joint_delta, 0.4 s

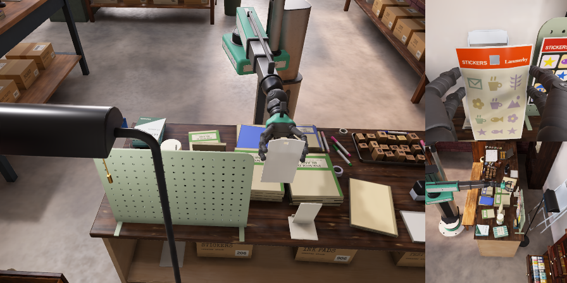R joints -81 120 136 -47 -9 138, 231 962 244, 27 96 -11, 96 -27 0, 100, tips 18 -60 147, 18 57 147, -18 57 147, -18 -58 147. Torso joints 737. Camera 580 1567 888, -16 -73 -67, -98 22 0

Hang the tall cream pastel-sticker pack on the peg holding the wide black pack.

R552498498771541228498t500500500i500498501m500499501r500503500 T501
